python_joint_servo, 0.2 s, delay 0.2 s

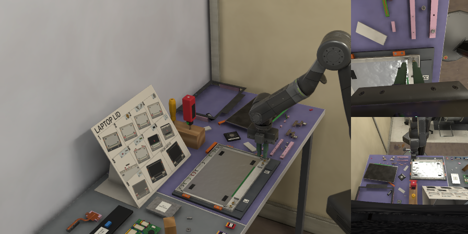R joints -46 33 98 0 49 96, 410 266 46, 0 0 -100, -77 -64 0, 13. Torso joints 428. Base. Camera -906 1013 1142, 82 -25 -52, -33 -94 -7
arm.servo_j([-0.798, 0.585, 1.703, -0.001, 0.856, 1.679])
arm.gripper.move(0.013)
torso.move(0.428)
base.move(0.000, 0.000, 0.000)

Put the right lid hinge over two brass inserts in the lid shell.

arm.servo_j([-0.668, 0.544, 1.717, -0.001, 0.878, 1.167])
arm.gripper.move(0.050)
